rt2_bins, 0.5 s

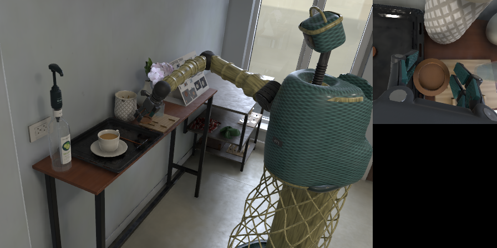R 587 -613 1080, 19 -51 -84, -94 -35 0, 79. Base. Camera 1236 906 1878, -47 -76 -45, -87 47 10

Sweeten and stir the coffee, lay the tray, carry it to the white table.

0 180 140 126 128 128 61 98 128 128 128
